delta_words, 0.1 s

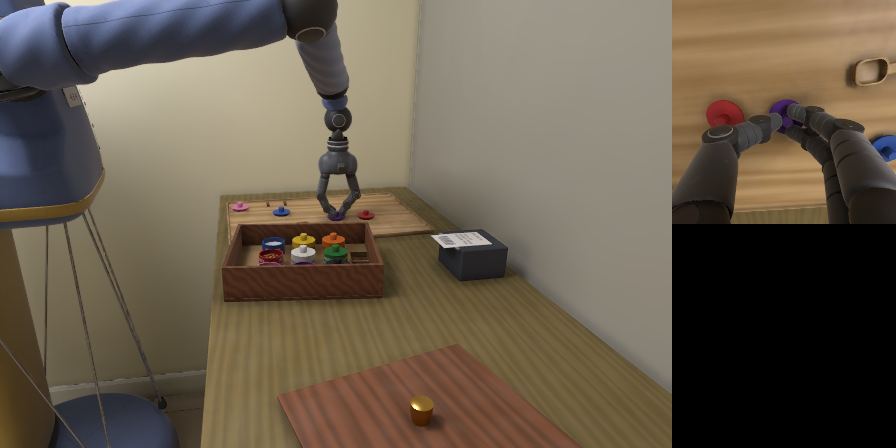R 8 440 1345, 0 100 0, -100 0 -6, 5, tips 0 -14 175, 15 13 177, -15 13 177. Base. Camera 475, 0 34 94, 100 -1 0

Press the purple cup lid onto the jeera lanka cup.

R down 1 tipaway 0 close 5t500505498i500497499m500496499 B500500500
